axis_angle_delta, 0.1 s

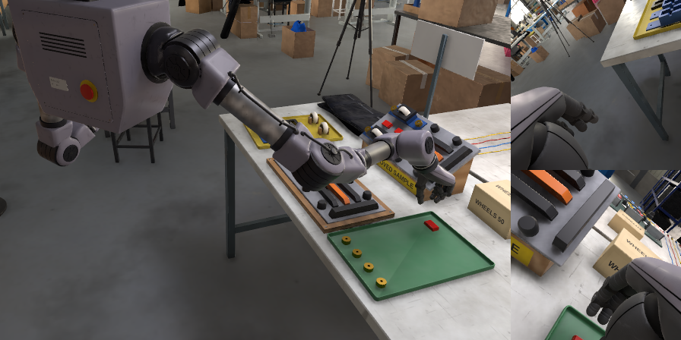R 453 -724 90, 0 1 -100, 74 -68 0, 31, tips 15 24 125, 23 70 125, 5 70 125, -11 40 66, -27 38 60. L 440 300 131, 0 0 -100, -100 0 0, 96, tips 15 12 123, 26 -105 124, 5 -106 125, -16 -106 122, -40 -102 103. Base. Camera -691 -736 773, 77 38 -50, 45 -89 2

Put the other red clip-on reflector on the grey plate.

right position: -0.7 -2.6 -1.8; rotation: -0.98 -0.07 -0.21 0.3; thumb: 0.0 0.0 0.0; index: 0.0 0.0 0.0; middle: 0.0 0.0 0.0; ring: 0.0 0.0 -0.1; little: 0.0 0.0 0.0
left position: 0.0 0.0 0.0; thumb: 0.0 0.0 0.0; index: 0.0 0.0 0.0; middle: 0.0 0.0 0.0
base: 0.0 0.0 0.0
